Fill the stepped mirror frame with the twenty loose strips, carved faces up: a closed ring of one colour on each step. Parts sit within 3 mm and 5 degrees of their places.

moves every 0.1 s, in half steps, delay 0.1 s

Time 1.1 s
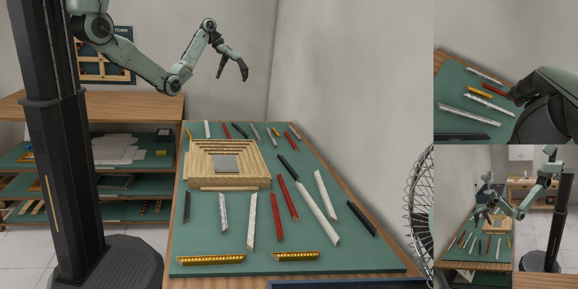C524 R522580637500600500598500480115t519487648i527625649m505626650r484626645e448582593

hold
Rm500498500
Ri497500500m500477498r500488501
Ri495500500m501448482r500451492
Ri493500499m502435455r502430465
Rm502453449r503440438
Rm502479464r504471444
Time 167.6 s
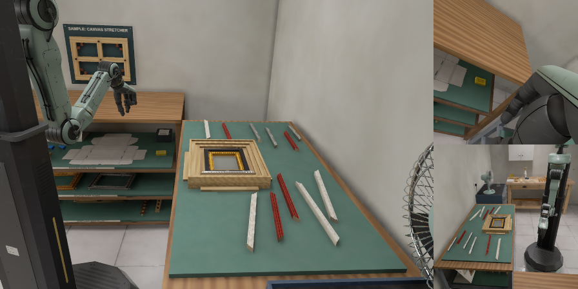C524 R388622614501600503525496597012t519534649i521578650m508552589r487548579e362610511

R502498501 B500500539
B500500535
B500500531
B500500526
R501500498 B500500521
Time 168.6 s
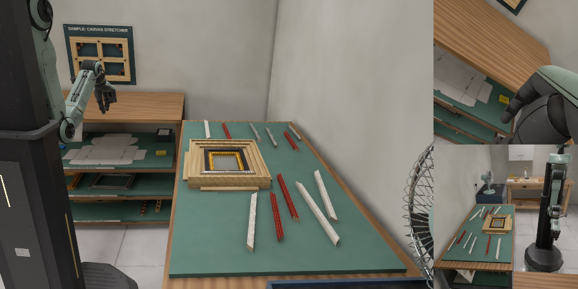C524 R364622619500600504507496600012t519534649i521578650m508552589r487548579e357610513

B522500499
B532500499
B542500500
B549500500
B554500500
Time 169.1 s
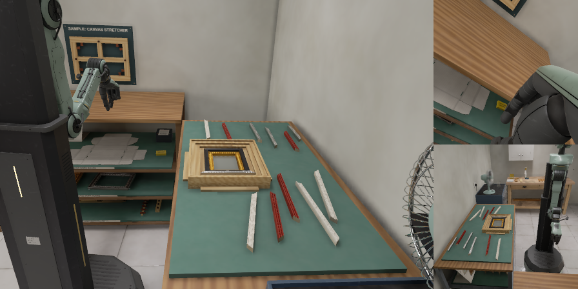C524 R365622635500600504507496600012t519534649i521578650m508552589r487548579e358610526

B556500500
B556500500
B553500500
B549500500
B542500500
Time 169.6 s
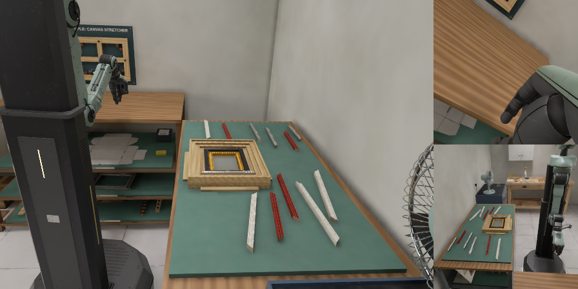C524 R367622665500600503507496600012t519534649i521578650m508552589r487548579e360610557

B532500500
B522500500
B511500500
B503500498
B500500494
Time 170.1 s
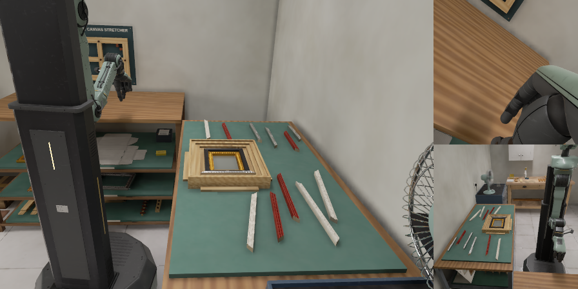C524 R368622678500600503507497600012t519534649i521578650m508552589r487548579e361610572

B501500488
B502500483
B503500478
B504500473
B505500468
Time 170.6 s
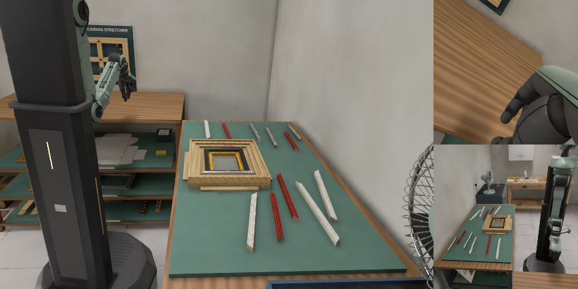C524 R378622678501600504514496599012t519534649i521578650m508552589r487548579e363610573

R501500498 B506500464
B507500459
B507500455
R502500501 B507500451
B508500447
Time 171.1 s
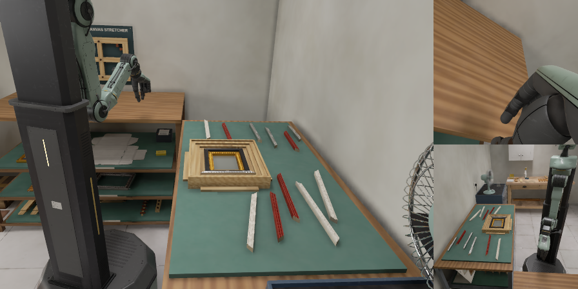C524 R398622677501600503528496596012t519534649i521578650m508552589r487548579e367610575

B509499444
B509499441
B509499439
B510499437
B511499434
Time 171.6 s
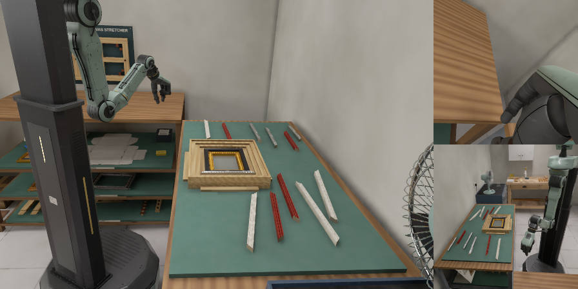C524 R428622670502600503549496587012t519534649i521578650m508552589r487548579e375610577

B511499433
B510499432
B510499431
B511499431
B511499431
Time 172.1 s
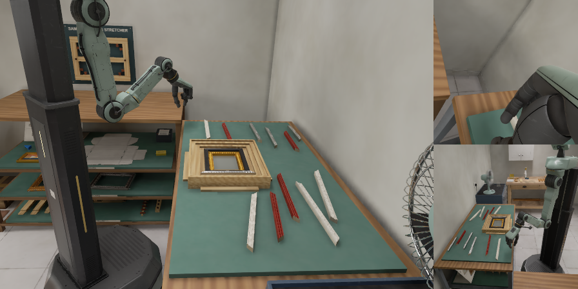C524 R463622651503600503572496569012t519534649i521578650m508552589r487548579e387610577

B511499432
B510499433
B510499434
B510499435
B510499438
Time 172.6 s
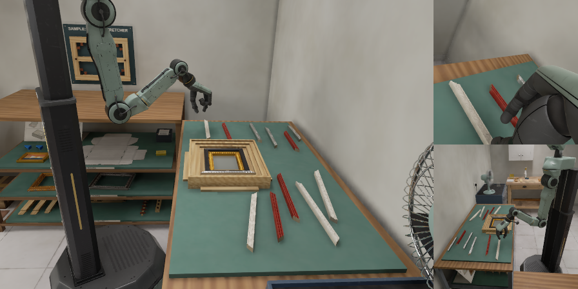C524 R486622629503600502586496551012t519534649i521578650m508552589r487548579e394610575

B509499440
B509499443
B508499446
B508499450
B507499454
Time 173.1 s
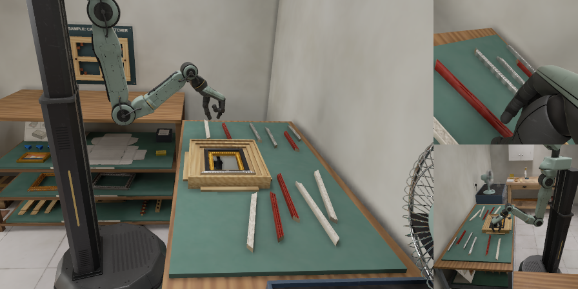C524 R503622603503600501595496531012t519534649i521578650m508552589r487548579e401610571

B506499458
B506499462
B505499466
B504499471
B503499476
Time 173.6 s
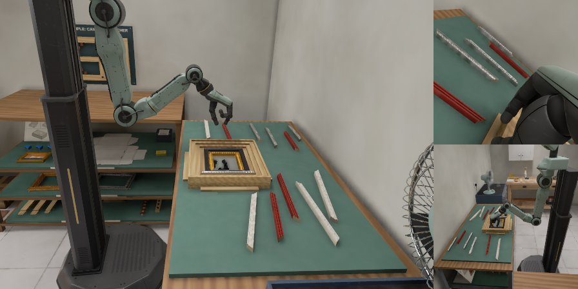C524 R511622583504600501599496515012t519534649i521578650m508552589r487548579e406610567

R499500502 B503499481
B502499486
R499500502 B501499491
hold
hold
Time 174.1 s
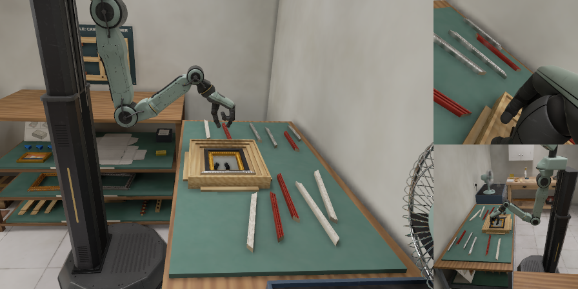C524 R513622577504600500599496510012t519534649i521578650m508552589r487548579e407610566

hold
hold
hold
R505502508 B500500500
R512504519
R529508541
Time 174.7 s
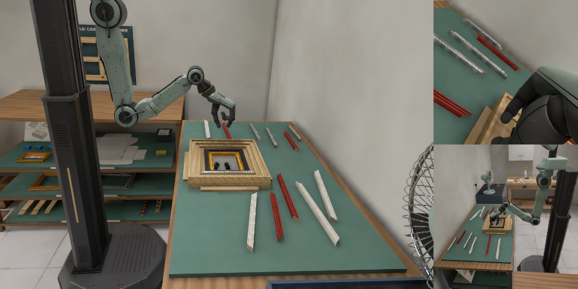C524 R513622578504600500599496510012t519534649i521578650m508552589r487548579e408610566

R545514565
R559520584
R567524599
R569522602
R571522603
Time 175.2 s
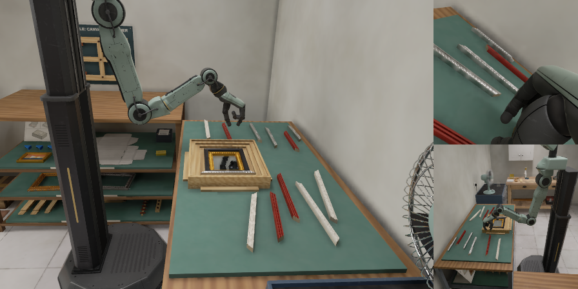C524 R528628599503600500599497510012t519534649i521578650m508552589r487548579e419608571

R571522603
R569522602
R568522600
R564522595
R551516575
